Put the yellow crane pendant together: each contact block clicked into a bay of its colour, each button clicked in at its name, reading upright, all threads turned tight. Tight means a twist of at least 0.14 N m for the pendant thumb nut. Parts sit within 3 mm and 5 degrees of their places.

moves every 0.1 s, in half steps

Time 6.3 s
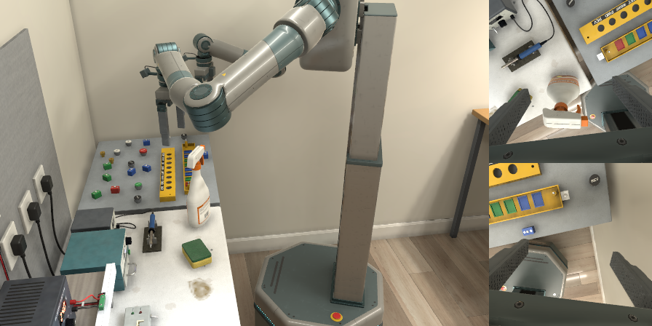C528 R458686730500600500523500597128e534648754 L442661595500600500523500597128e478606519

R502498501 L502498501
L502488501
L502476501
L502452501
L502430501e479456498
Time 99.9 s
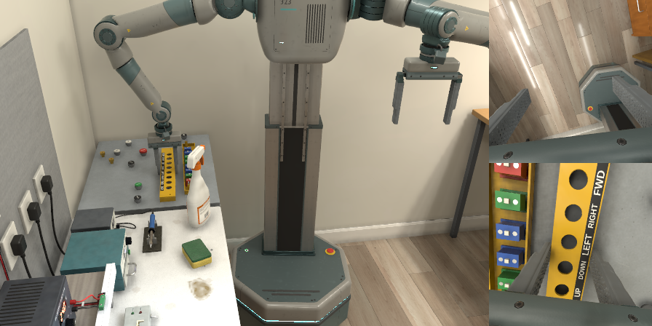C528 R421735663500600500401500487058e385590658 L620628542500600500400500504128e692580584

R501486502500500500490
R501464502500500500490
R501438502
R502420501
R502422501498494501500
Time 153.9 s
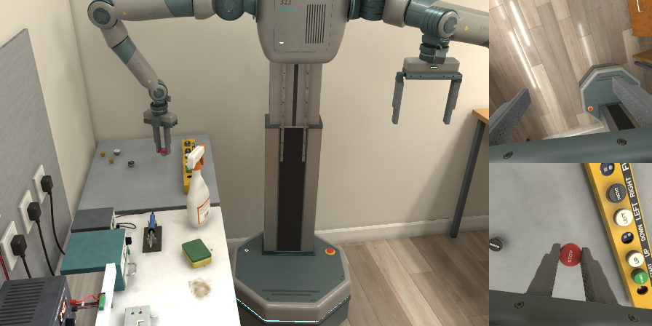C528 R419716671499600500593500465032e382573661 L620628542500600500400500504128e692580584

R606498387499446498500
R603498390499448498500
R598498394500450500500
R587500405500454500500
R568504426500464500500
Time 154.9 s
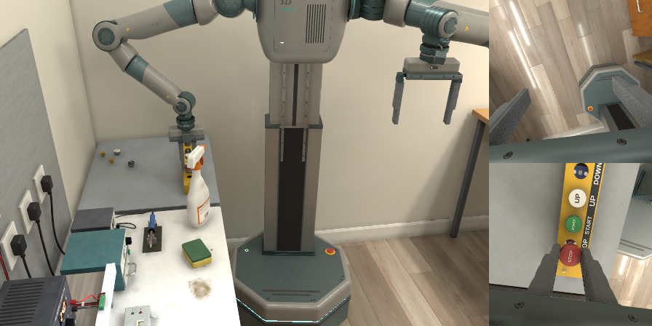C528 R446717640500600500599500512032e385592654 L620629542500600500400500504128e692579584

hold
hold
R501510502
R501522502500498500500
R499528504
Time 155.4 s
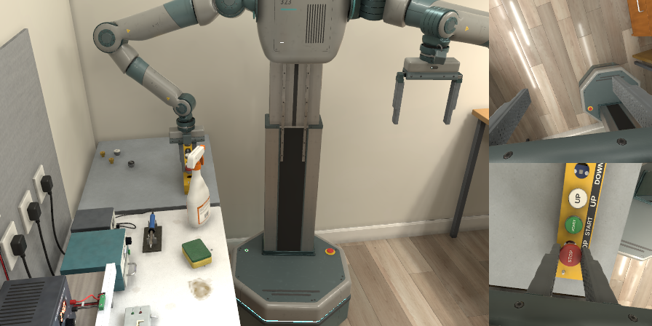C528 R446720640500600500599500514032e386593654 L621629542500600500400500504128e692580584

R499524502
R499518502
R501516502
R502518501
R502524501
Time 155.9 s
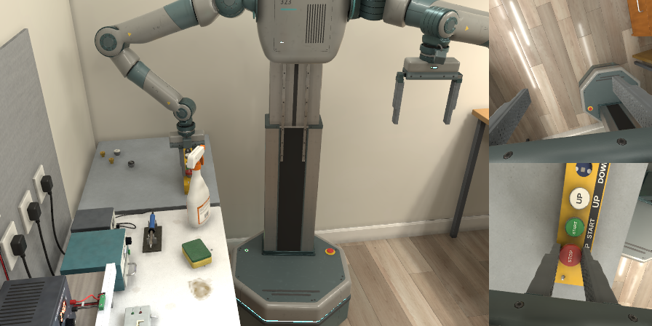C528 R446723640500600500599500514032e387597653 L621628542500600500400500504128e692579584

R501530502
R501536502
R501534502
hold
hold
R501512502
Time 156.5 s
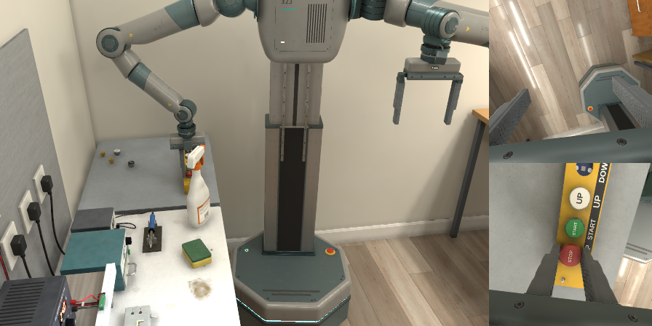C528 R446725640499600500599501514032e387598653 L621629542500600500400500504128e692580584

R501500502
R501498502
R501498502499500498510
R501498502499500498508
R501494504
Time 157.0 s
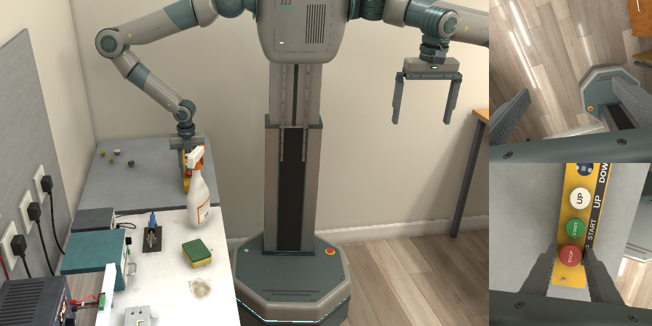C528 R446725640500600500599500514040e387598653 L620628542500600500400500504128e692580584

R501474504500500500500
R499456504500498500500
R485454513500486500500
R466468527500470500516
R438484550500444500500
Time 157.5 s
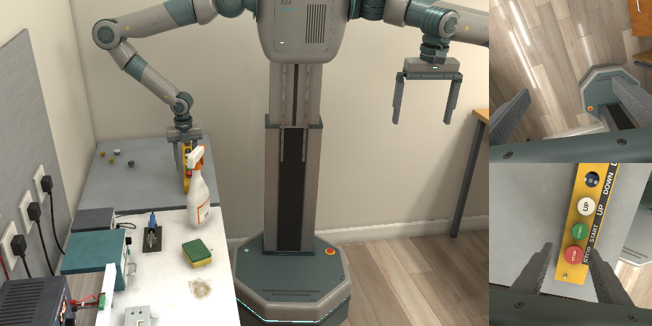C528 R442718643500600500597500524056e385591655 L621628542500600500400500504128e692579584

R414494569500424500500
R395498583500406500500
R386498592500398500500
R382498593500394500500
R382498595500394500500
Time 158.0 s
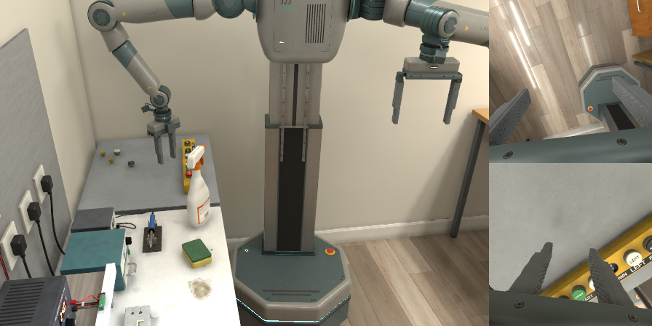C528 R419718661500600500557500582056e382575660 L620628542500600500400500504128e692579584

R384498593500394500500
R384498595501396502500
R391498589501402502500
R399498582501408502500
R404498578500414500500
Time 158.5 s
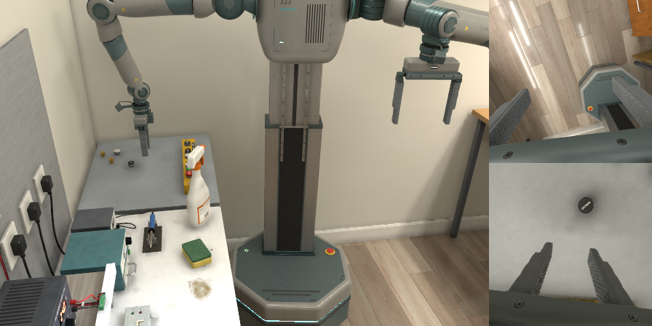C528 R395718679500600500486500599056e382569662 L620628542500600500400500504128e692580584

R406498576500416500500
R404498578500414500500
R399498582501408502500
R393498588501400502500
R390498587501400502500
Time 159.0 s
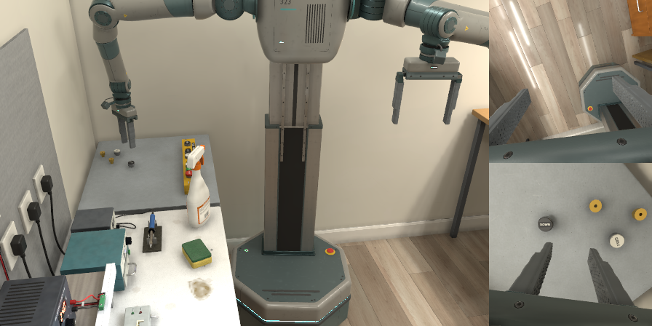C528 R373718697500600499427500568056e382572663 L620628542500600500400500504128e692580584

R395500583502404501500
R416512569501424502500
R439526549501444502500
R469542528500468500500e513572509
R487548512e513564502
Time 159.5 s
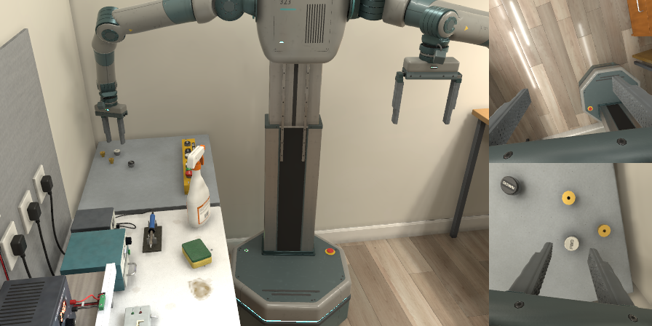C528 R358722709501600500404501527056e384586666 L620628542500600500400500504128e692580584

R499538502501496502500
hold
hold
hold
R502518499500500500485
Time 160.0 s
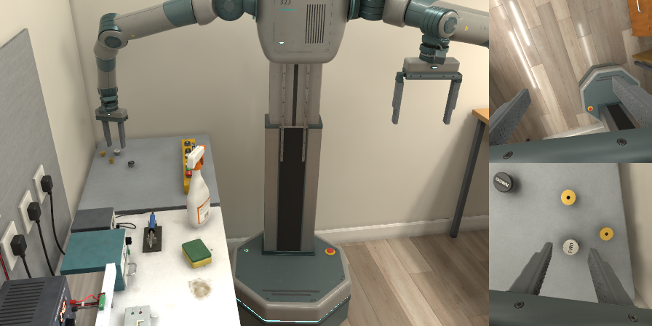C528 R358726709500600500404500527056e386591666 L620628542500600500400500504128e692580584

R500534500
R502542499
R501532502
R502518501
hold
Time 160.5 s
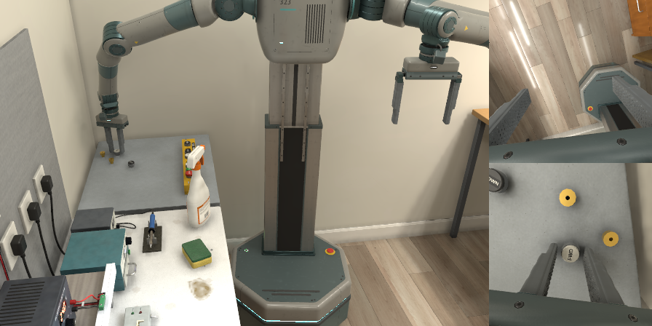C528 R358733709500600500404500526041e388598667 L620628542500600500400500504128e692580584

hold
hold
hold
R501500502500500500460
hold
hold
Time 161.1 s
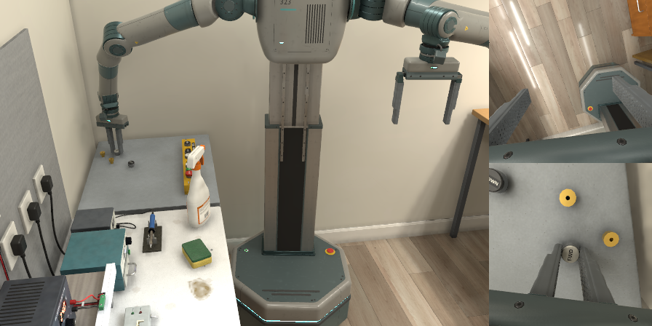C528 R358733709500600500404500526027e388598667 L620628542500600500400500504128e692580584

hold
R501494502
R501470502
R504440501498504501500
R521410500498520501500
R545400497500542500500
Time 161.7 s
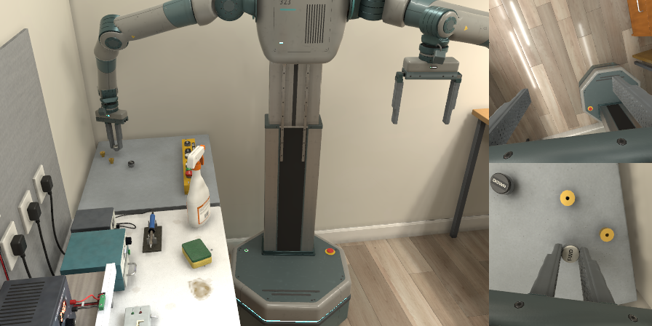C528 R359726709500600500404500530027e385590666 L620628542500600500400500504128e692580584

R577424494500572500500
R607460489499600498500
R630488487498622499500
R638498486498632499500
R642500487499638498500
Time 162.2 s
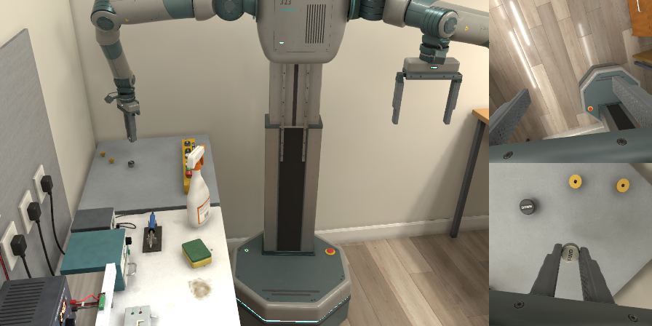C528 R380716706499600500449499586027e383575664 L620628542500600500400500504128e692580584

R644500487499638498500
R644500487499638498500
R643498489499638498500
R642498487498638499500
R640498488498638501500
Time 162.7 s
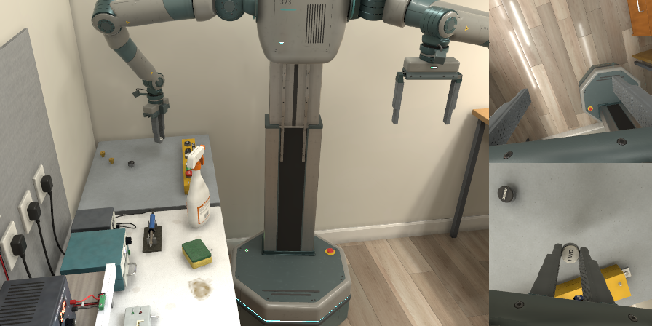C528 R411716703500600500549500587027e383579665 L620628542500600500400500504128e692580584

R636498489500632500500
R626500490500624500500e511560503
R603504490499600498500
R575506492499574498500
R543506498500542500500
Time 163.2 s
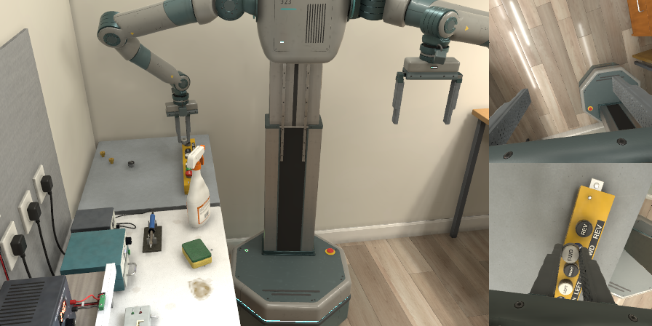C528 R436717700500600500598500521027e385591666 L620628542500600500400500504128e692579584

hold
hold
hold
R501512502
R499522502
